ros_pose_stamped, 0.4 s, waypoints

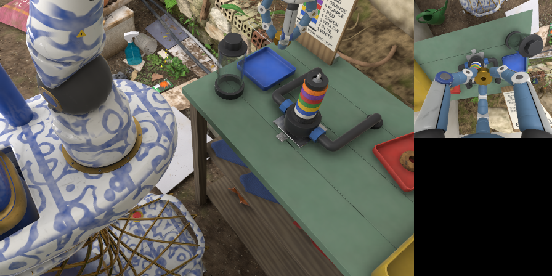R 439 -80 1090, 0 -1 -100, 68 74 -1, 25, tips 0 -19 146, 18 11 146, -19 11 146. Base. Camera 18 -433 1499, 33 47 -82, 83 -56 0
pose: {position: {x: 0.4395, y: -0.0802, z: 1.0897}, orientation: {x: -0.364, y: -0.932, z: 0.003, w: 0.000}}
gripper: {position: 0.0255}
thumb: {thumb_x: 0.0000, thumb_y: -0.0195, thumb_z: 0.1460}
index: {index_x: 0.0178, index_y: 0.0106, index_z: 0.1460}
middle: {middle_x: -0.0193, middle_y: 0.0107, middle_z: 0.1460}
base: {forward: 0.0000, left: 0.0000, turn_left: 0.000}

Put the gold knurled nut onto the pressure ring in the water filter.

pose: {position: {x: 0.4393, y: -0.0801, z: 1.0901}, orientation: {x: -0.364, y: -0.932, z: 0.003, w: 0.000}}
gripper: {position: 0.0106}
thumb: {thumb_x: -0.0010, thumb_y: -0.0003, thumb_z: 0.1360}
index: {index_x: -0.0077, index_y: -0.0038, index_z: 0.1301}
middle: {middle_x: 0.0071, middle_y: -0.0047, middle_z: 0.1290}
base: {forward: 0.0092, left: -0.0018, turn_left: 0.000}
